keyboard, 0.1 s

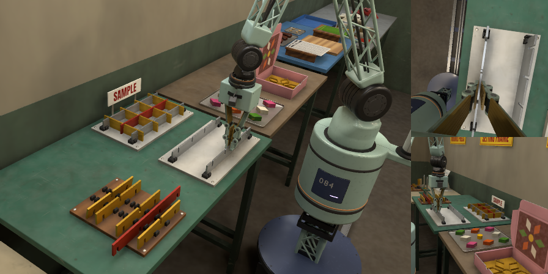R 182 751 1202, 0 100 1, -86 0 52, 5. Base. Camera 1635, 6 52 85, 99 -12 0

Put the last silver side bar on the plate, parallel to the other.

> f2 x5
